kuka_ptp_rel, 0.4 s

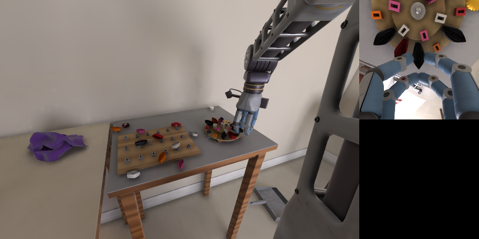R joints 30 7 111 0 63 30, 691 -221 51, 0 0 -100, 50 -87 0, 12, tips 19 -15 146, 18 14 146, -18 4 143, -18 -6 143. Torso joints 125. Base. Head -19 28. Camera 327 160 344, 83 -29 -47, -33 -94 0

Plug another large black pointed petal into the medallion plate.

PTP_REL {A1 0.54, A2 0.59, A3 0.01, A4 0.44, A5 0.00, A6 -0.79}
GRIP(0.0)
